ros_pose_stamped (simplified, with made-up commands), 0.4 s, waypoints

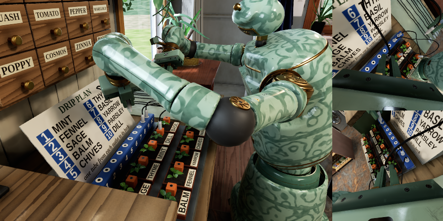R 533 57 173, 8 71 -70, 89 -37 -28, 12. L 616 259 177, 6 -56 -83, -90 -38 19, 11. Base. Camera 422 882 463, 11 -89 -44, -99 -12 -1
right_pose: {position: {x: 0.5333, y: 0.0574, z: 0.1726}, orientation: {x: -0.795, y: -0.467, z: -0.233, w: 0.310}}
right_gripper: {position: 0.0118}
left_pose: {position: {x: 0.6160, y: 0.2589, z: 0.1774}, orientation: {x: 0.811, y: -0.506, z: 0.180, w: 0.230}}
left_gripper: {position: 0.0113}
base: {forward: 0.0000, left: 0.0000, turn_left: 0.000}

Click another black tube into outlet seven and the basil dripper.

right_pose: {position: {x: 0.5077, y: 0.0486, z: 0.1236}, orientation: {x: -0.777, y: -0.508, z: -0.301, w: 0.219}}
right_gripper: {position: 0.0005}
left_pose: {position: {x: 0.6035, y: 0.2511, z: 0.1253}, orientation: {x: 0.775, y: -0.517, z: 0.297, w: 0.208}}
left_gripper: {position: 0.0002}
base: {forward: 0.0001, left: -0.0001, turn_left: 0.000}
